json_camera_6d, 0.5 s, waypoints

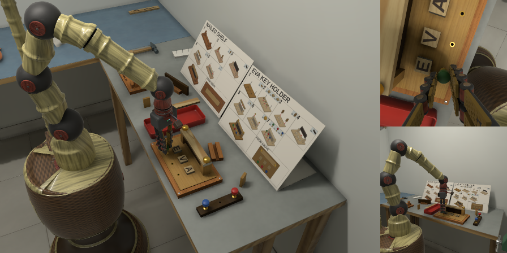R -95 74 1401, 0 74 68, -71 47 -51, 23. Base. Camera 1073, 0 -74 -68
{"arm": {"position": [-0.095, 0.074, 1.401], "rotation": [0.699, 0.483, -0.527, -0.715, 0.475, -0.513], "gripper": 0.023}, "base": [0.000, 0.000, 0.000]}

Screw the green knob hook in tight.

{"arm": {"position": [-0.095, 0.075, 1.401], "rotation": [-0.386, 0.624, -0.679, -0.923, -0.262, 0.283], "gripper": 0.000}, "base": [0.000, 0.000, 0.000]}
